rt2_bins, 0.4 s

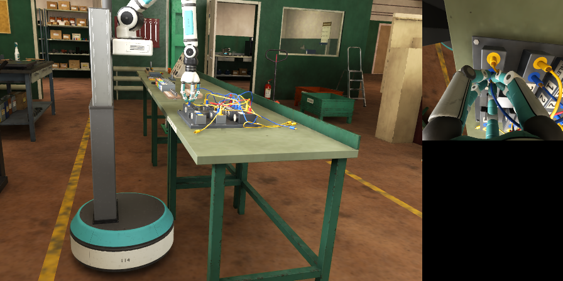R 366 -121 954, 0 0 -100, 66 -75 0, 16, tips 0 -19 146, 9 -4 146, 9 11 148, -8 12 148, -18 -5 149. Base. Camera -41 -2034 1259, 26 93 -26, 96 -26 4

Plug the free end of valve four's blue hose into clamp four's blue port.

0 128 128 128 128 128 128 191 128 115 129 134 126 131 131 133 128 125 131 128 130 128 127 128 128 128
